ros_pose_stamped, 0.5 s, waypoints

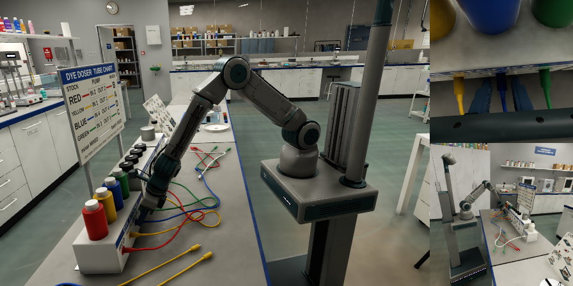R 683 81 63, 47 -10 -88, -22 -97 0, 28. Base. Camera 581 835 599, -20 -91 -35, -97 22 -3
pose: {position: {x: 0.6829, y: 0.0810, z: 0.0631}, orientation: {x: 0.962, y: -0.110, z: 0.247, w: 0.026}}
gripper: {position: 0.0277}
base: {forward: 0.0000, left: 0.0000, turn_left: 0.000}

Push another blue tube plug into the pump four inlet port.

pose: {position: {x: 0.6403, y: 0.0291, z: 0.0931}, orientation: {x: 0.953, y: -0.178, z: 0.242, w: 0.043}}
gripper: {position: 0.0307}
base: {forward: 0.0003, left: 0.0000, turn_left: 0.000}
